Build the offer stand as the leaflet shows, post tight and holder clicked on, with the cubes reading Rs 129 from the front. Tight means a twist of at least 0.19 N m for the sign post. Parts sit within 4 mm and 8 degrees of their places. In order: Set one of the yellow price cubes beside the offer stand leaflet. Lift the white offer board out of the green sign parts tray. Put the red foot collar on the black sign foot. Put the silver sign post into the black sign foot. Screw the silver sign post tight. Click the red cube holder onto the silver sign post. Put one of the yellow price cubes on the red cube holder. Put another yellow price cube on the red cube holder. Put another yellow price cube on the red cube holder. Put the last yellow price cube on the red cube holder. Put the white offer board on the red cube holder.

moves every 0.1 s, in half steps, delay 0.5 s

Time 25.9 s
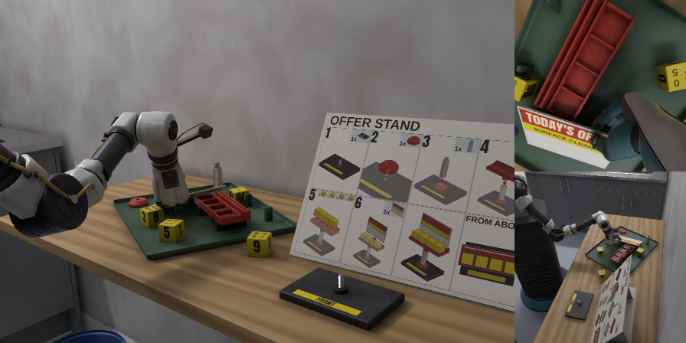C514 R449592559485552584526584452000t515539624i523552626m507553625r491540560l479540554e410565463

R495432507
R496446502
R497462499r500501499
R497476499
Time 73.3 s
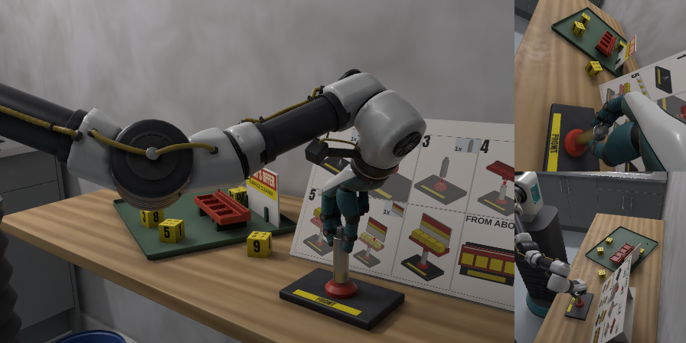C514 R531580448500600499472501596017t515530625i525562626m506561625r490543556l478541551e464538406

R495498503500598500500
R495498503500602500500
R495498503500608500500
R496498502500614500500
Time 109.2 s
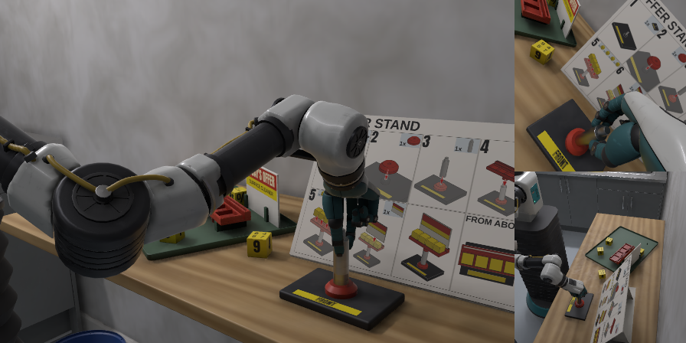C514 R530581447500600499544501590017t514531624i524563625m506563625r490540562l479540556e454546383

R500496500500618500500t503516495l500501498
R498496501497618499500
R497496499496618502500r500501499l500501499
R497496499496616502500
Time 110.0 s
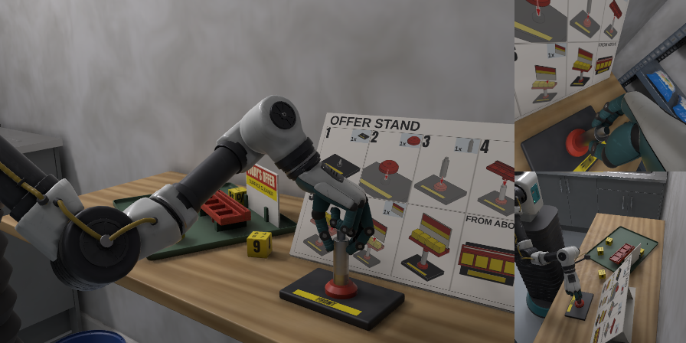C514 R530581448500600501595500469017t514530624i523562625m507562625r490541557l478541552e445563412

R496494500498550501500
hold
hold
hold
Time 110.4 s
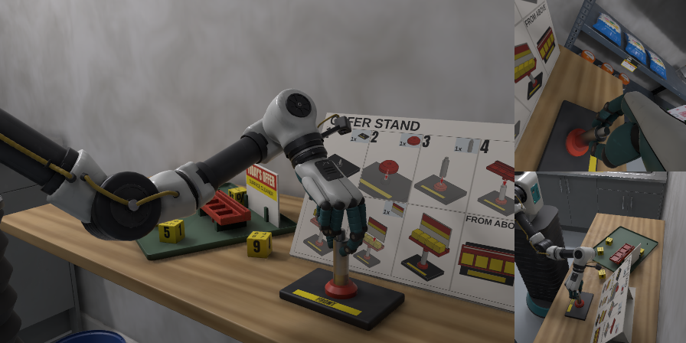C514 R530581448500600501548501413017t514530624i523562625m506562625r490542556l478541551e449555433

Rt502510498i500496499m500496499
R497496499500492500500t500501500i500499500m500499500
R497496499500462500500t500498500i500502500m500502500
R497496499500430500500t500496500i499504500m500504500
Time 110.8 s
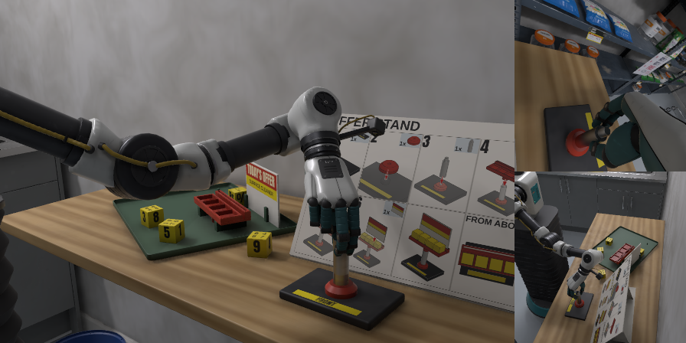C514 R530581448500600500511500401017t513530624i523562625m506562625r490543556l478542551e453545442

R497498499500406500500m500504500
R497498499500392500500m500503500
R496498500500386500500i500502500m500502500r500498502l500499502
R496496500500384500500t501500500i501501500r500499504
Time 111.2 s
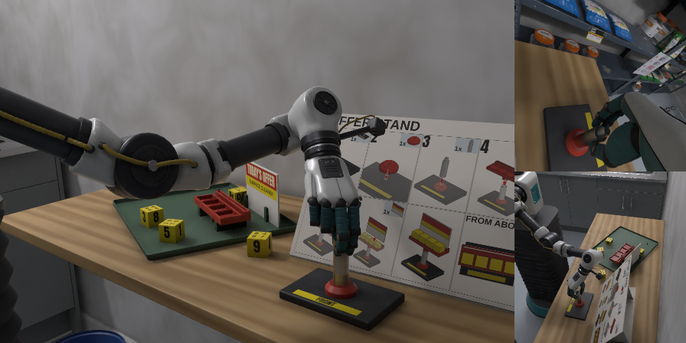C514 R530581448500600500512500401019t514529624i524563626m506563626r490543556l478542551e453545441

R496496500500384500500r500498507l501498505
R497496499500384500500m501500500l501499504
R497496499502384499500r500500504l500500503
R498496501503382501500r500500502l500500502
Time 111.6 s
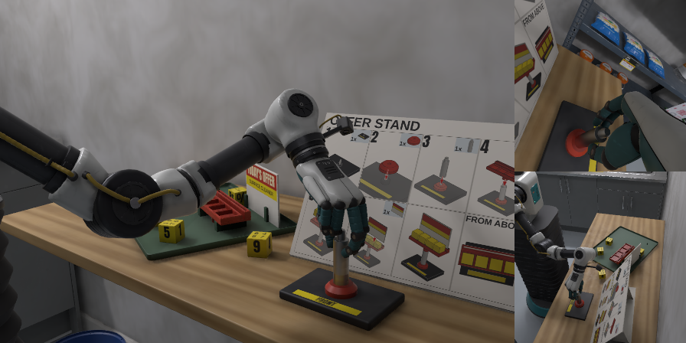C514 R530581448500600500562500422026t514525624i523567626m506567626r490543556l478542551e447558430

R496496502503386501500r500500502
R496494502503392501500l501500501
R497496499503398501500r500500502l501500501
R499496498501402502500r500499501
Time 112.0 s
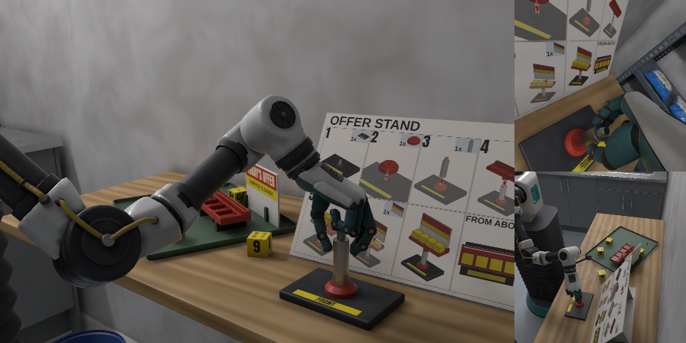C514 R530581447500600499599500486027t514525624i524568626m506568626r490541562l478540556e445563407

R500494500502406504500
R500494500502406504500l500499501
R500494500503406501500
R498496501502408499500
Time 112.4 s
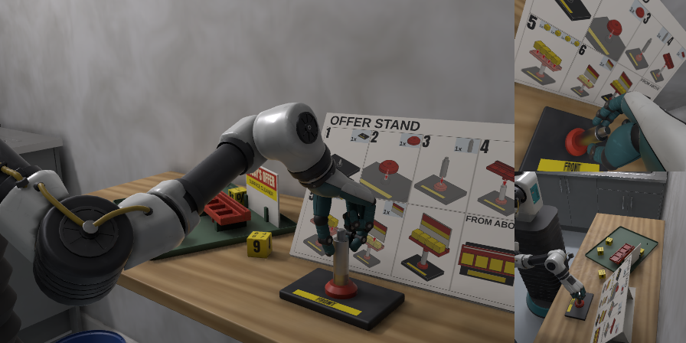C514 R530581448501600499581500558027t514525624i524568626m507568626r490541565l478540558e449553385

R498496501502418499500
R498496501500424500500
R496496502500436500500
R493494503500460500500
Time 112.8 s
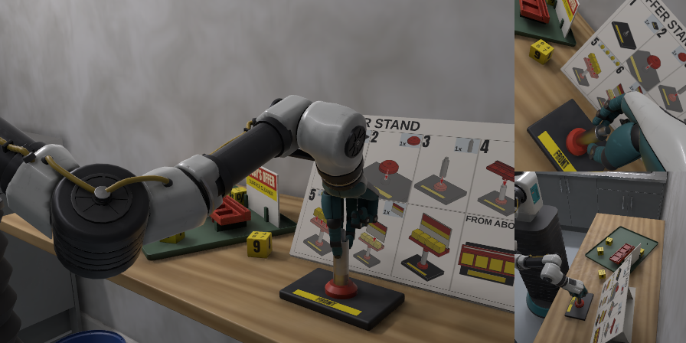C514 R530581447500600499531501595027t514525624i524568626m507568626r490540566l479540559e456545386

hold
R494496496497496499500
hold
hold
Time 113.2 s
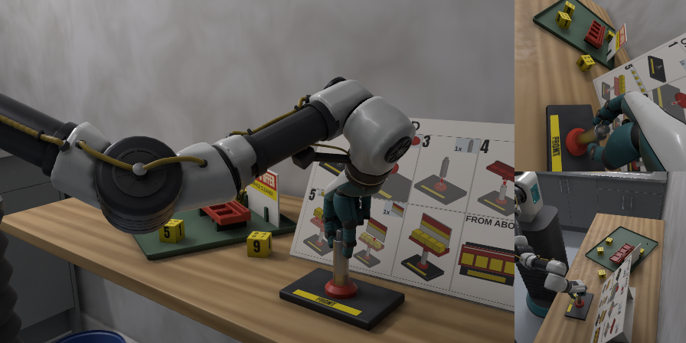C514 R531581447500600500476500597027t514525624i524568626m507568626r490540566l478539559e463540404

R496496502500502500500t501503500i500497500m500497500
R496496502500508500500t501505500i500494500m500494500
R497496499500530500500t500505500i500494500m500494500
R496496497499554498500t500500499i500494500m500494500
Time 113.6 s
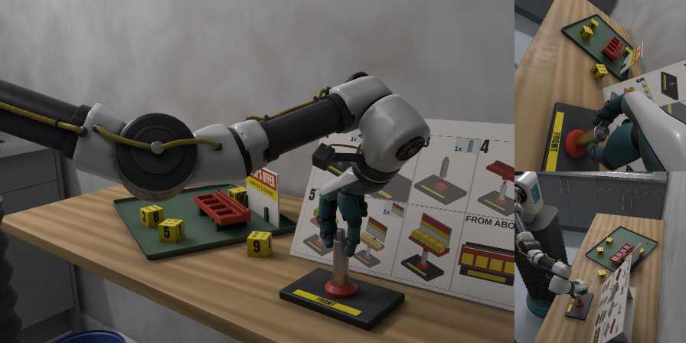C514 R530581448500600500459500591027t514525624i524568626m507568626r490540566l478539559e466535412

R494496496499570498500t500504499i499497499m500498499
R496496497500582500500t502511497i498494498m499495497r500501498l501501498
R496496497502592499500t502518496i498492497m499493496r500500497
R497496499502598499500m499491496l501500497
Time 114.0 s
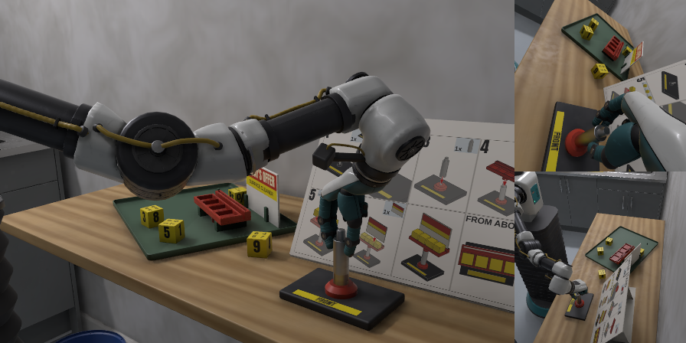C514 R530581448500600500460500592022t515527624i524565626m507565626r490540566l478539559e466535412

R496496500502596499500t502515495r500500497l500500498
R496496502502596499500i498490496r500500497l500500498
R496496502501598497500r500500497l500501498
R498496501499604498500t502514496r500500497l501501498
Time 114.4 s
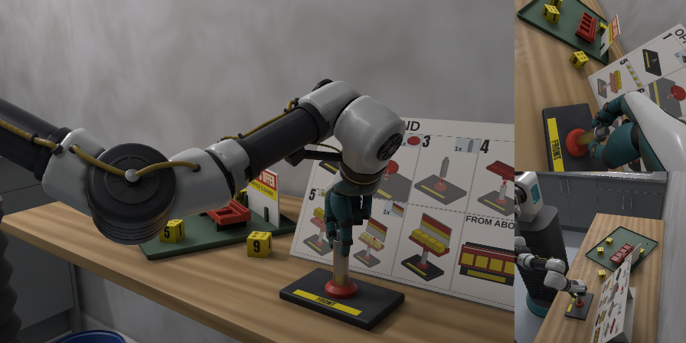C514 R530581448500600499499501600019t514529624i524563626m506563626r490540565l479539559e460543395

R498496501500608500500
R498494501500612500500i499491497r500501497l500501498
R498496501499614498500
R498494501497606499500
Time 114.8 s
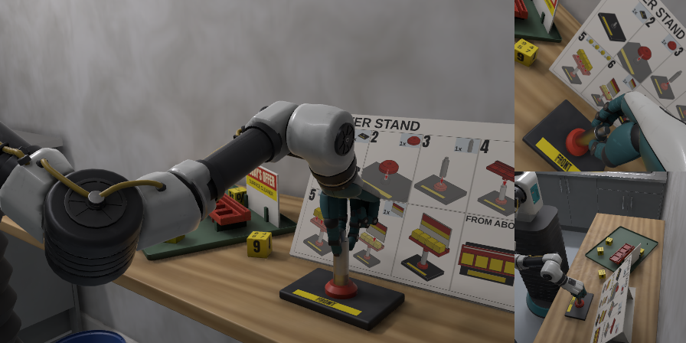C514 R530581448499600500558501581017t515531624i524563626m506563625r490540562l479540556e453547382

R498494501497572499500r500501499l500501498
hold
R497494499
R497494499500500500500r500501499
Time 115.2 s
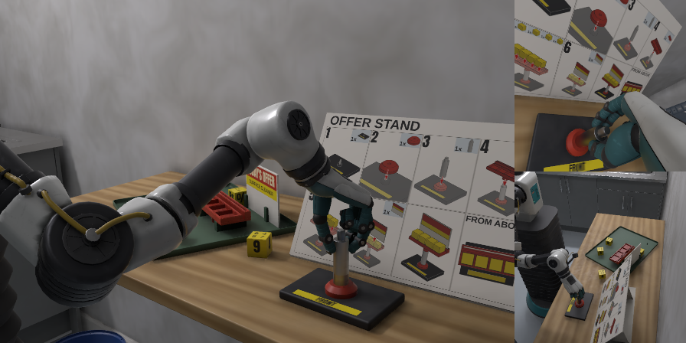C514 R530581448500600501597500524017t515530624i524563625m506562625r490540559l479541553e447559393

hold
hold
Rt501508498i499496499m500496498
R498496501500492500500t501500500i500501500m500499500
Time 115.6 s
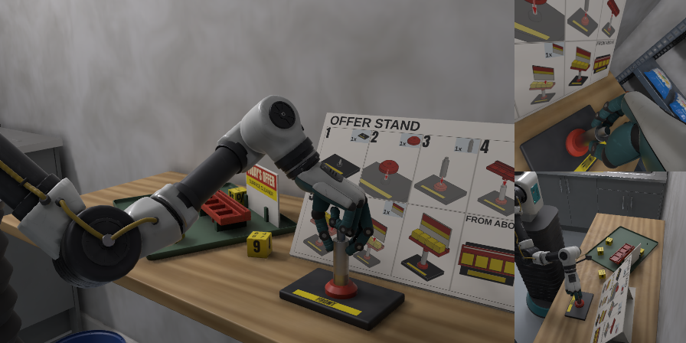C514 R530581448500600500597500474017t514530624i524562625m506562625r490541557l478542551e444563411

R497496499500458500500t500498500i500502500m500502500
R497496499500420500500t500496500i500504500m500504500
R497496499500396500500
R497496499500392500500
R496496500502392499500t500501500i500501500m500502500r500500503l500499501
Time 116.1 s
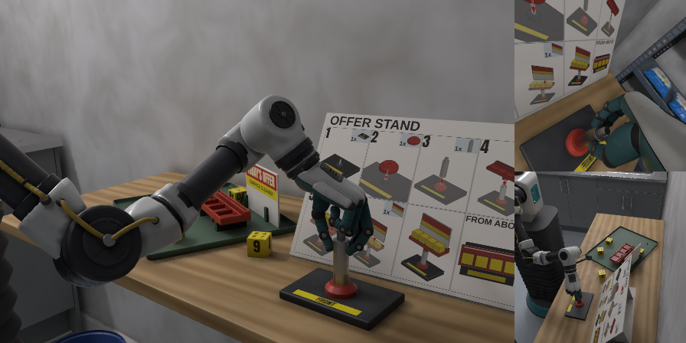C514 R530581448500600500597500474017t515530624i524562625m506562625r490542556l478542551e445563411

R496496502503394501500t500501500i500501500r500499504l501498505
R496496502503398501500t501500500r500498507l500498504
R498496501503402501500t500499500m501501500l501498506
R496496502502424499500r500500504
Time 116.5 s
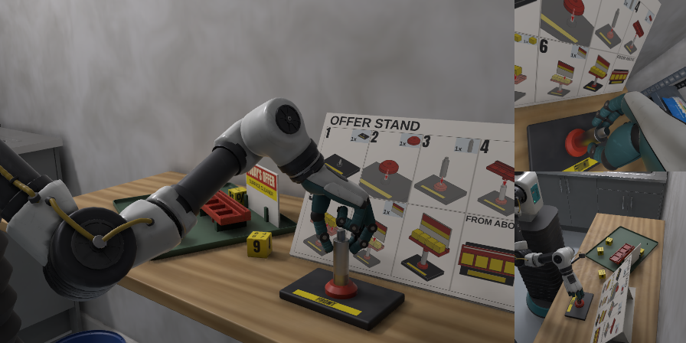C514 R530581448500600499599500516025t515526624i524566625m506566625r490542556l478542551e446560397

Rr500500502l501499504
R496496502502488499500r500500502l500500502
hold
hold
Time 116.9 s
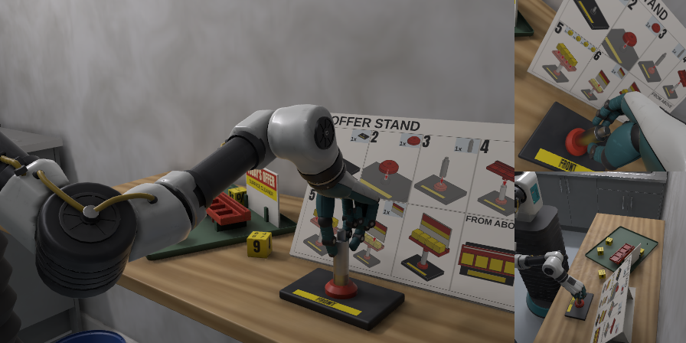C514 R530581448500600499566501575026t515526624i524567625m506568625r490541561l478540554e452549383

Rt500504500i499495500m500495500
R497496499499502503500
R499498498499506503500t500504500i500495500m500494500
R498496501498516501500t500504500i501500500m500494500
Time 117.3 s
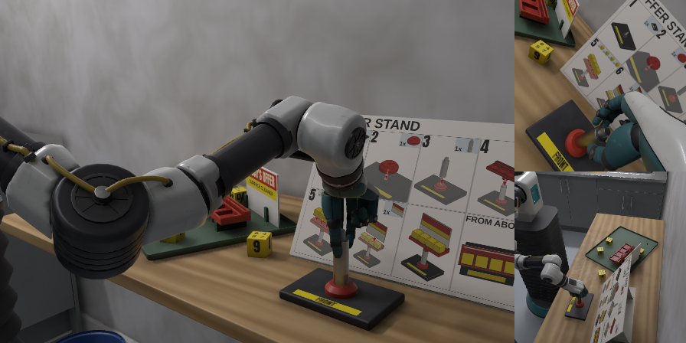C514 R530581448500600500538500593028t515525624i524568625m507568625r490540565l479539559e455545384

R497498499500528500500t500505498i500497499m500497498
R497496499500534500500t501515496i498493498m499494497r500500498l500500498
R497496499500536500500t503523492i498489497m499490495r500500497l501500497
R498496501499536498500m499488495
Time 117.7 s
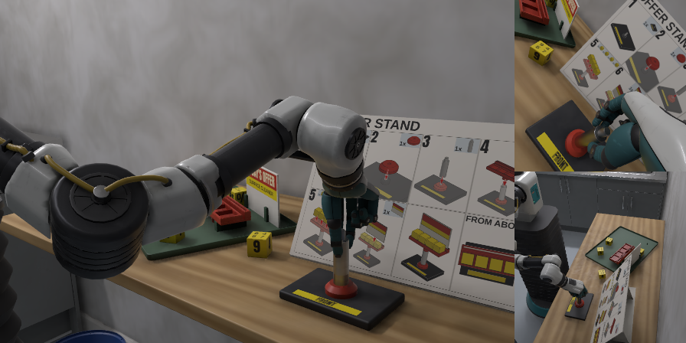C514 R530581448500600500538500593022t515528624i524564625m507565626r490540566l479539559e455545384

R498496501499538498500t503523492i498488496m500488495r500500497l501501497
R498496501500538500500i498488496r500500497
R498496501500536500500l500500498
R498496501500536500500r500500497l500500498
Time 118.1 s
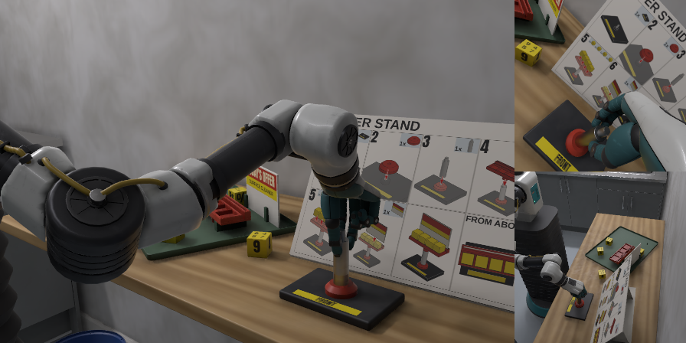C514 R530581448499600500551500586019t514530624i524563625m507563625r490540565l479539559e454546382

R497496499499536498500
R498496501499536498500t504523492r500501497l500501498
R498496501498536501500
R498496501498536501500
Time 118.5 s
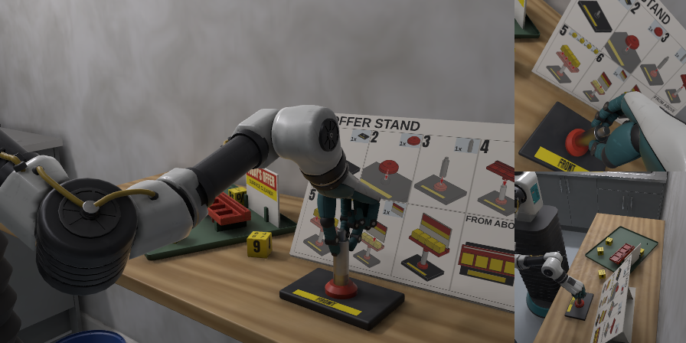C514 R530581448500600500571500571017t514530624i524562625m507562625r490540561l479540555e451549382

R497496499500536500500t506523492r499501499l500501499
R497496499499536498500
R497496499500536500500
R497496499498536501500t507523492r500501499
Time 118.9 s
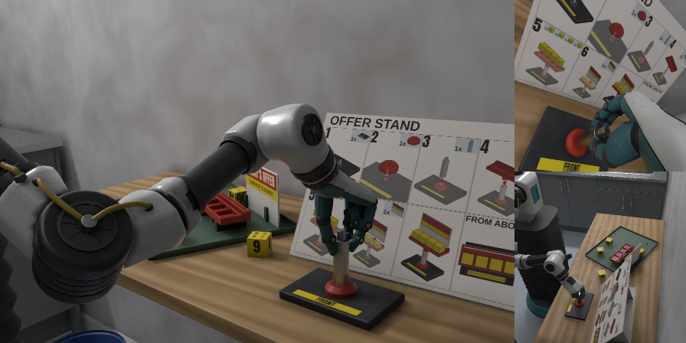C514 R530581448500600500585500552017t513530624i525562625m507562625r491540558l479540553e449553385

R497496499498536501500
R497496499499538498500
R497496499499536498500t509523491m498487494
R497496499500528500500
